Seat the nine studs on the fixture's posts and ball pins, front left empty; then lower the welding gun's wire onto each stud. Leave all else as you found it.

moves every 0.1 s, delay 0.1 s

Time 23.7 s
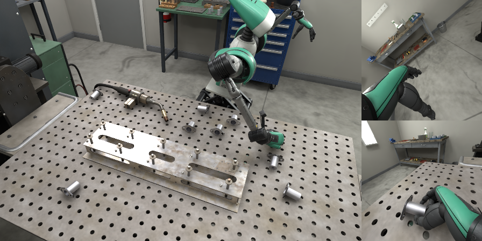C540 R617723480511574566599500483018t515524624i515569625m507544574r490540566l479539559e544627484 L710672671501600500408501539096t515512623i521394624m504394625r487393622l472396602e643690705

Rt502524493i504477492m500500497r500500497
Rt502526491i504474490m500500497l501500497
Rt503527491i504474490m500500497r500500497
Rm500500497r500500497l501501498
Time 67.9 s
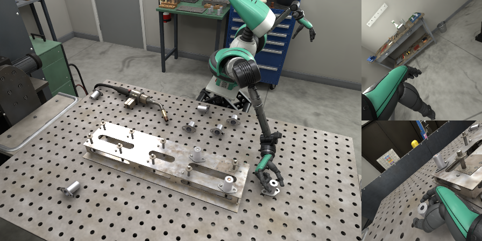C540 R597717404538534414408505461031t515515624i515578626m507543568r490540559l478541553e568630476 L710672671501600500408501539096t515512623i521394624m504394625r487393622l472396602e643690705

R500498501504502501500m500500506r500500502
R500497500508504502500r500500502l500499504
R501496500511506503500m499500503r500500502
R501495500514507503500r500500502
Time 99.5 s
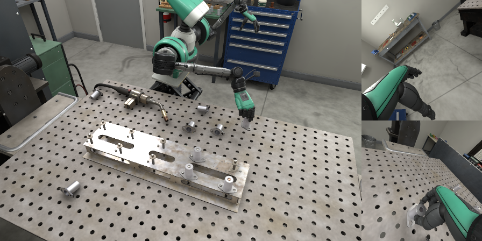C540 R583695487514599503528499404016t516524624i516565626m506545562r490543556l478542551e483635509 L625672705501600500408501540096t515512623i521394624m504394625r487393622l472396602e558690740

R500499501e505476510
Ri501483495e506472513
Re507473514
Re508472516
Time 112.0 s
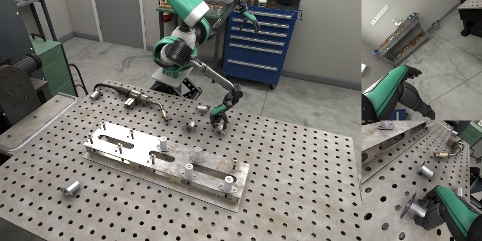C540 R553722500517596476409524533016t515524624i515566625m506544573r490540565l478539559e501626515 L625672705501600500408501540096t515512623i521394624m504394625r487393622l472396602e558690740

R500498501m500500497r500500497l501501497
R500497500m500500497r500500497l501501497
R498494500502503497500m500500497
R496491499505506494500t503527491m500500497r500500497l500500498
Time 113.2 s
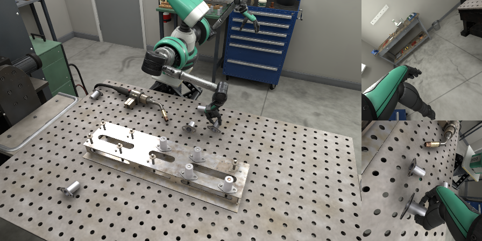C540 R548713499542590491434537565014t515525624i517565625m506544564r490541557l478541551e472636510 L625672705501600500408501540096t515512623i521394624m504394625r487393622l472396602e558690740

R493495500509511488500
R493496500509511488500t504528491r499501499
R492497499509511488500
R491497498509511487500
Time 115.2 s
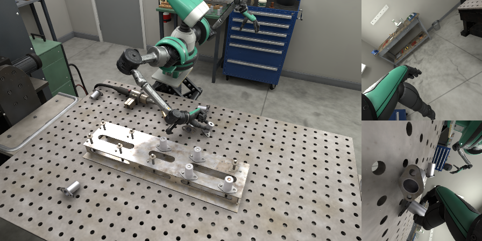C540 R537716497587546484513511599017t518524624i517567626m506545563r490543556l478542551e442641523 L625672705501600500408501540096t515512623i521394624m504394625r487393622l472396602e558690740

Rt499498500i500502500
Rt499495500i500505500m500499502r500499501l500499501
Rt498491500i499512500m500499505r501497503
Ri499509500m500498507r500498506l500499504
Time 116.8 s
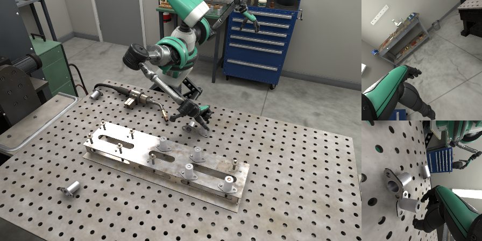C540 R537714497554584489509507599032t515514624i515579626m506543574r490540566l478539559e453632519 L625672705501600500408501540096t515512623i521394624m504394625r487393622l472396602e558690740

R502496499503500519500
R502496499504500518500
R502496499504501519500e518508489
R502497499503501519500
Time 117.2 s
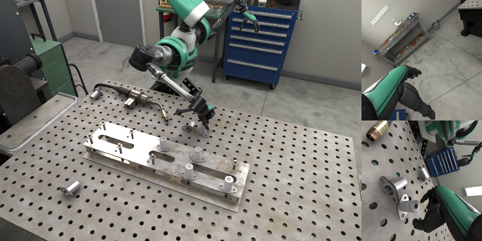C540 R536713497533594494507504600032t515514624i515579626m506543574r490540566l478539559e458632516 L625672705501600500408501540096t515512623i521394624m504394625r487393622l472396602e558690740

R502497499503500519500
R502497499503500519500
R502497499503500517500
R502497500502500515500
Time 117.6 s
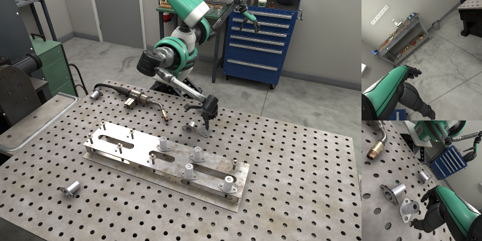C540 R536712497506600498506501600032t515514624i515579626m506543574r490540566l478539559e467637511 L625672705501600500408501540096t515512623i521394624m504394625r487393622l472396602e558691740

R501498500502500510500
hold
hold
hold
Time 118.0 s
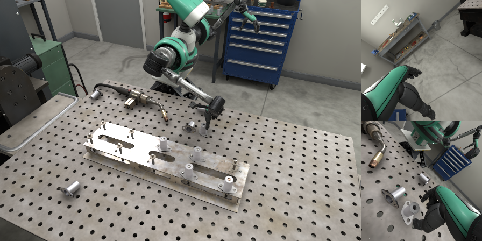C540 R536712497494600501506500600032t515514624i515579626m506543574r490540566l478539559e474636510 L626672705501600500408501540096t515512623i521394624m504394625r487393622l472396602e558691740

R495502500
R491505499t500503500i500497500
R490507499t500505500i500495500
R491507499t500505500i500494500
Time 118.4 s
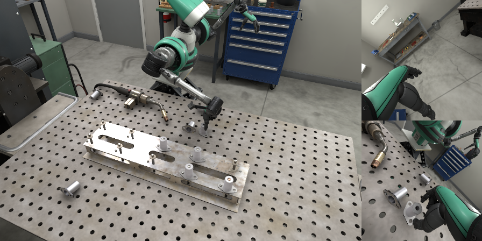C540 R534713496495600501506500600030t515515624i515577626m506543574r490540566l478539559e473637510 L625672705501600500408501540096t515512623i521394624m504394625r487393622l472396602e558691740

R495506500t500505500i500494500
R498504500t500504500i500494500
Rt500504500i500494500
R500501500t500504500i500498500
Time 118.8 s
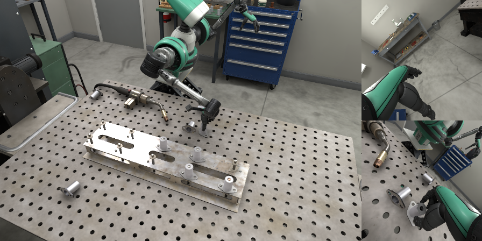C540 R532715496495600501506500600021t515521624i515571626m506543574r490540566l478539559e471638510 L625672705501600500408501540096t515512623i521394624m504394625r487393622l472396602e558691740

Rt500504500
Rt500504500
Rt500503499i500493498
R499499500t500509498i501487497m500500498r500501498l501500498
R499498500500499500500t501515496i502481495m500500497r500500497
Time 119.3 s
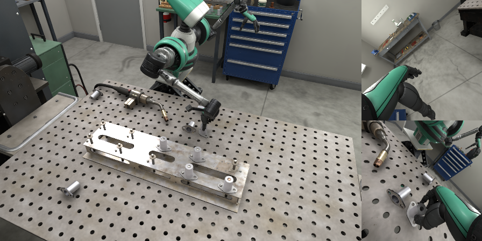C540 R532716496495600501506500600017t516524625i515569626m506543574r490540566l478539559e471638510 L625672705501600500408501540096t515512623i521394624m504394625r487393622l472396602e558691740

Rt501517495m500500497r500500497l501500497
R500497500t501518495m500500497r500500497
R500492500m500500497r500500497l500500498
R500485501i503483495m500500497r500500497l500500498
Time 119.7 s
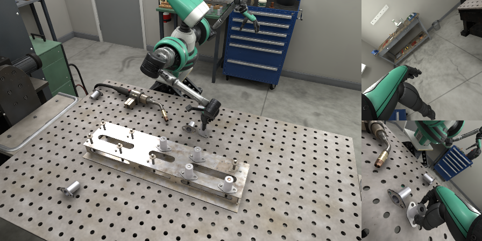C540 R532715496495600501505500600015t515525624i515567625m507544571r490540563l479540556e471638510 L625672705501600500408501540096t515512623i521394624m504394625r487393622l472396602e558691740

R499476503m500500497r500500497l500501498
R497470505
R495470507t502517496m500500497r500501497l500501498
R495475508
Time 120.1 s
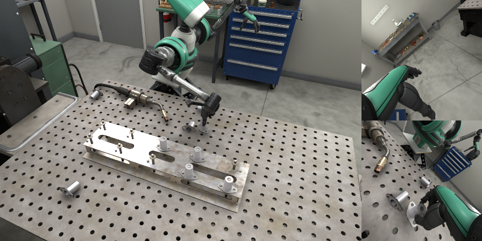C540 R531707497495600500505500600015t515525624i516567626m507544567r490540559l479540554e469634512 L625672705501600500408501540096t515512623i521394624m504394625r487393622l472396602e558690740

R497485506
R499494502m500501498r500501499l500501498
hold
hold
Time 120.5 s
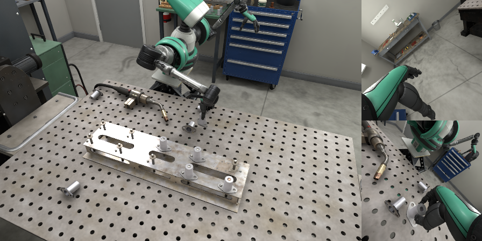C540 R530700499495600500505500600016t515525624i516567626m507544564r490541557l478541552e467630514 L625672705501600500408501540096t515512623i521394624m504394625r487393622l472396602e558691740

R500484500r499501499
R500468500
R500454501
R500450501
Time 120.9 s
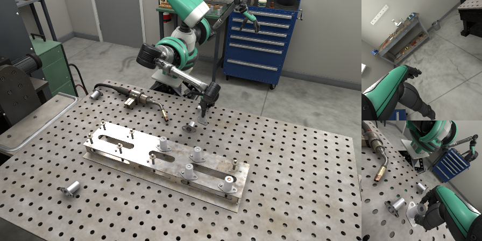C540 R530692499495600501505500600016t515525624i516567626m507545563r490542556l478542551e466627516 L625672705501600500408501540096t515512623i521394624m504394625r487393622l472396602e558690740

R500452500
R500461500
R500477500
hold
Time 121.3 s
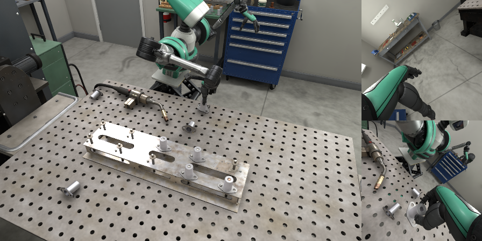C540 R530676499495600500505500600016t515525624i516567626m507545563r490542556l478542551e467622519 L625672705501600500408501540096t515512623i521394624m504394625r487393622l472396602e558690740

hold
hold
hold
hold
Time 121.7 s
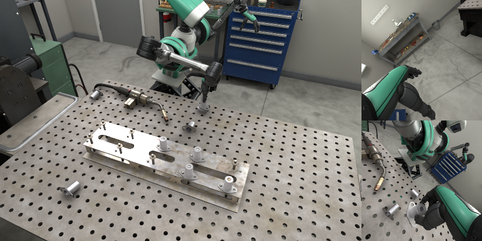C540 R530674499495600501505500600016t515525624i516567626m507545563r490542556l478542551e467622519 L625672705501600500408501540096t515512623i521394624m504394625r487393622l472396602e558691740

R499496500t503517496r500501500e498498500 L499497501e502499498
R498489501e496493499 L499489500e504496495
R498481501499500499500e495486499 L499481500e505489493
R499478501e497482498 L499478500500500499500e504485493
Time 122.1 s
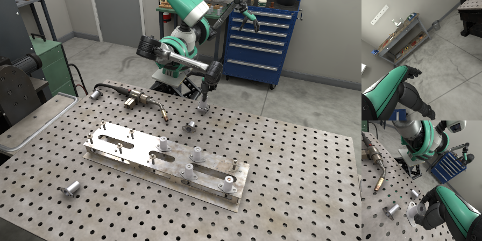C540 R530672499495600500505500600016t516525624i516567626m507545563r490543556l478542551e466621519 L625671705501600500408501540096t515512623i521394624m504394625r487393622l472396602e559690739

R500482500e500484498 L500483500500500500500e503487493
R501491499e502491498 L501492500e503494493
Le503500496
R501501500501500501500
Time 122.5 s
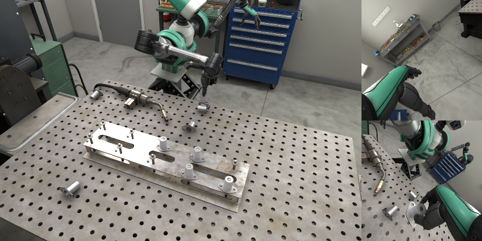C540 R530665499495600500505501600016t516525624i516567626m507545563r490543556l478542551e466615518 L625663706501600500408501540096t515512623i521394624m504394625r487393622l472396602e561685737

hold
hold
L499499500
B503502500
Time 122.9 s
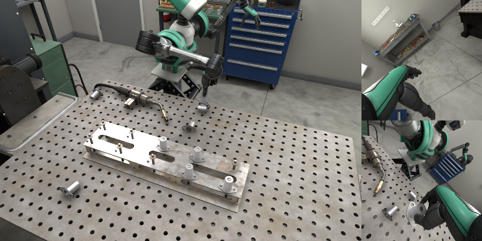C540 R530665499494600501505500600016t516525624i516567626m507545563r490543556l478542551e466615518 L626664705501600500408501540096t515512623i521394624m504394625r487393622l472396602e561685736

R500499500 B510506500
B520511500
B529516500
B535519500
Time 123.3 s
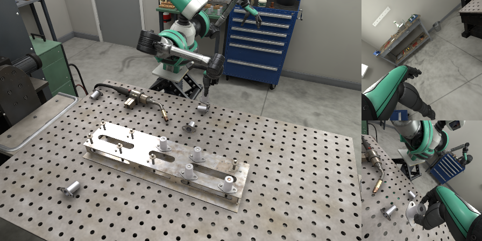C540 R535665500495600501505500600016t516525624i516567626m507545563r490543556l478542551e474615519 L630663706502600500408501540096t515512623i521394624m504394625r487393622l472396602e570685737

B536520500
B534518500
B528516499
B520511499
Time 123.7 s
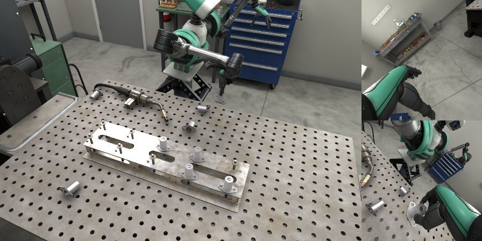C540 R551665501494600501505500600016t516525624i516567626m507545563r490543556l478542551e487615520 L647664707501600500408501540096t515512623i521394624m504394625r487393622l472396602e582685738

hold
hold
hold
L497498500
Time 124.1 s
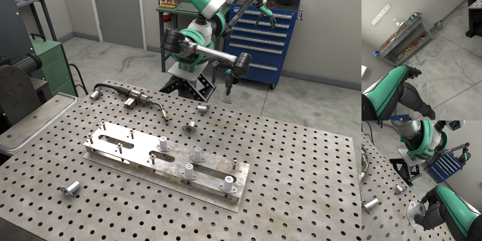C540 R557665502494600501505500600016t516525624i516567626m507545563r490543556l478542551e492615521 L653664708500600500408500540096t515512623i521394624m504394625r487393622l472396602e588685739

hold
hold
hold
hold
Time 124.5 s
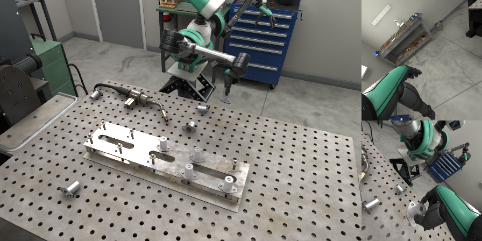C540 R556665502494600501505500600016t516525624i516567626m507545563r490543556l478542551e492615521 L652664708501600500408501540096t515512623i521394624m504394625r487393622l472396602e588685739

hold
hold
hold
R495502495501505500500
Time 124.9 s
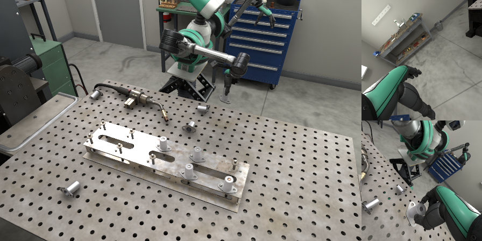C540 R556665502495600501505500600016t516525624i516567626m507545563r490543556l478542551e492615521 L652664708501600500408501540096t515512623i521394624m504394625r487393622l472396602e588685739

R488505488501510500500
R482508482502515500500
R479508479502518500500
R478509478503520499500
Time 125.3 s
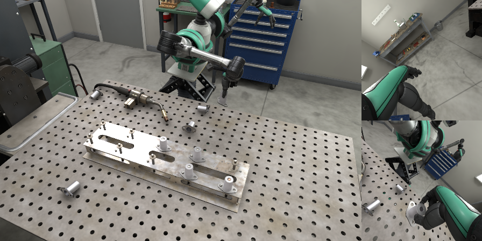C540 R552667498495600503518498598016t516525624i516567626m507545563r490543556l478542551e489617520 L652664708501600500408501540096t515512623i521394624m504394625r487393622l472396602e588685739

R477510477502520499500
R477510477502520500500
R477509478502519500500
R478509478502519500500
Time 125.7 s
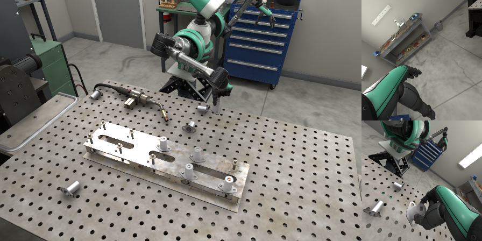C540 R543672488498600508545494589016t516525624i516567626m507545563r490543556l478542551e482620522 L652664708501600500408501540096t515512623i521394624m504394625r487393622l472396602e588685739

R478509478502519500500
R478510478503519500500
R478510478502519500500
R478510478502519500500
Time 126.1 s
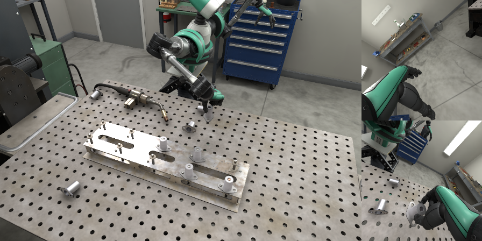C540 R534676479501599512567490573016t516525624i516567626m507545563r490543556l478542551e478621523 L652664708501600500408501540096t515512623i521394624m504394625r487393622l472396602e588685739

R477509478502520500500
R477510478503520500500
R477509478502520500500t501517496
R477508479502519501500
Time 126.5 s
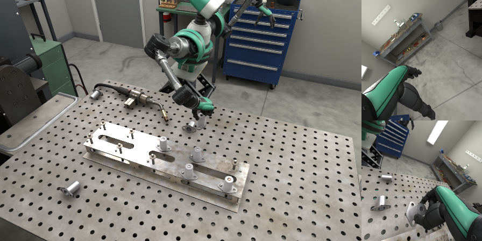C540 R525680470505599515585488551016t516525624i516567626m507545563r490543556l478542551e476623523 L652664708501600500408501540096t515512623i521394624m504394625r487393622l472396602e588685739

R477505480501519501500
R477501482500520501500
R476498482499520502500
R476496483499520503500
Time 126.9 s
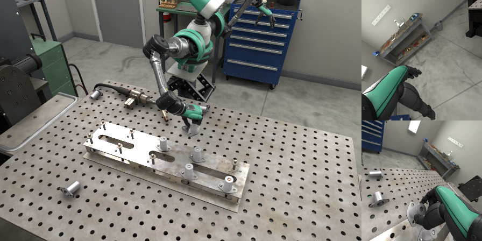C540 R515683462509598516596487525016t516525624i516567626m507545563r490543556l478542551e474624524 L652664708501600500408501540096t515512623i521394624m504394625r487393622l472396602e588685739

R477496483499520503500
R477495483499520503500
R477496484499519503500
R476496484498519502500
